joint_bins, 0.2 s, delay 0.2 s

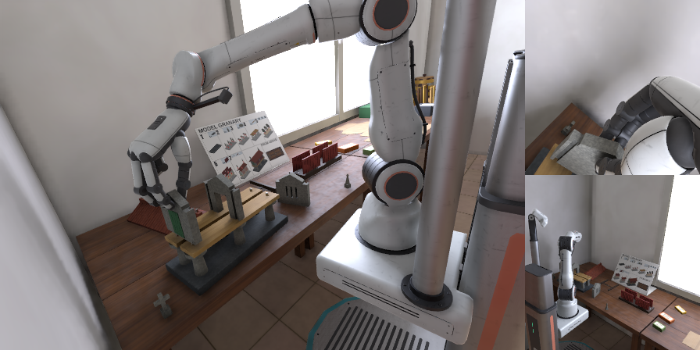R joints -35 0 103 18 68 -89, 406 403 1021, 1 3 -100, -2 100 3, 14, tips 22 49 176, 34 84 178, 9 84 178, -14 61 79, -31 60 72. Torso joints 387. Base. Camera -101 631 1255, 64 -67 -38, -75 -65 -13

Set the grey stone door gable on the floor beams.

128 128 130 129 126 127 0 128 128 128 128 128 128 128 128 128 128 128 128 128 128 128 128 128 128 128
